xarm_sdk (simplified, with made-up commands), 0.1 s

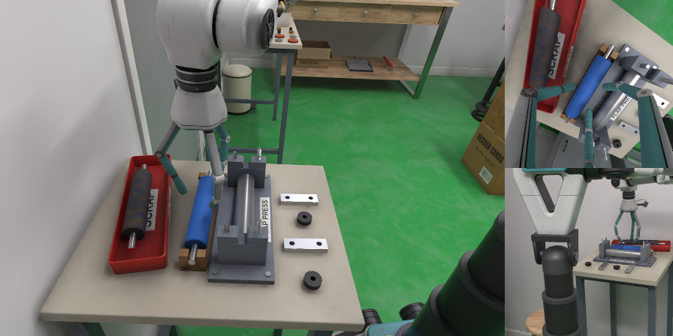R 580 -153 80, 1 0 -100, -99 16 -1, 63, tips 0 -38 200, 32 19 200, -33 19 200. Camera 569 295 468, -14 -79 -60, -99 14 3
arm.set_servo_cartesian([580.4, -152.9, 80.2, -179.4, 0.1, -99.0])
arm.set_gripper_position(304)
arm.move_thumb(0.0, -37.6, 199.6)
arm.move_index(32.2, 19.0, 199.7)
arm.move_middle(-32.9, 19.0, 199.8)

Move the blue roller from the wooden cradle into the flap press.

arm.set_servo_cartesian([575.5, -150.4, 80.0, -180.0, 0.2, -99.3])
arm.move_thumb(0.0, -38.2, 199.6)
arm.move_index(32.1, 19.0, 199.8)
arm.move_middle(-33.1, 18.4, 199.9)
